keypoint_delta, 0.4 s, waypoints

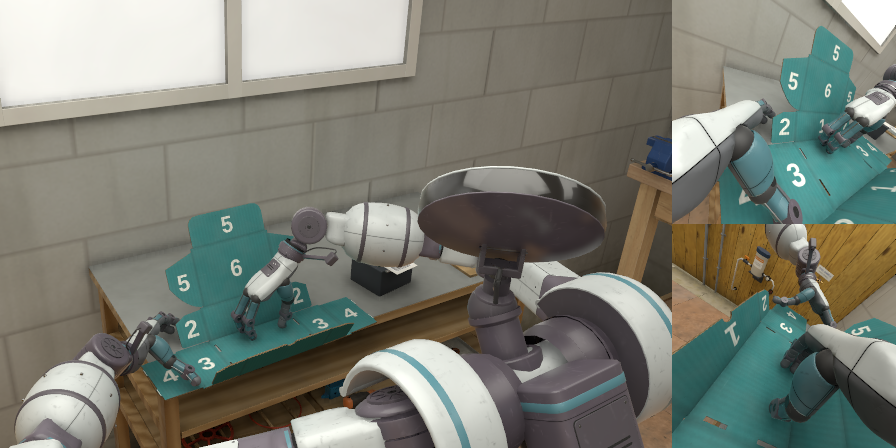R -108 941 1349, -1 100 0, -83 -1 -56, 60, tips 22 18 153, 30 98 155, 6 98 154. L -262 942 1237, 74 58 33, 40 1 -92, 119, tips 21 44 130, 30 -159 130, 6 -160 131. Base. Camera 1784, 2 45 89, 100 -5 0

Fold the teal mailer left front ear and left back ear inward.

R502512501493502494500499499t503502501i500500500m500500500 L536500474501501507495501504t500500500i499501500m500500500 B500500500
